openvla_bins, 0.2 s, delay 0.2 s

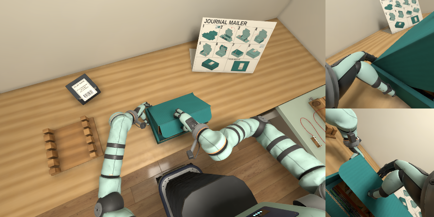R 68 53 619, -25 9 96, -47 -88 -4, 45, tips 13 6 104, 17 62 105, 4 64 104. L -70 33 754, 46 37 81, -9 92 -37, 81, tips 12 10 103, 17 -89 104, 3 -89 105. Base. Camera 774, 9 -37 -93

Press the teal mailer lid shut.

127 130 137 135 123 131 91 128 128 128 128 128 128 128 128 128 128 128 128 128 128 128 255 128 128 128 128 128 128 128 128 128 128 128 128
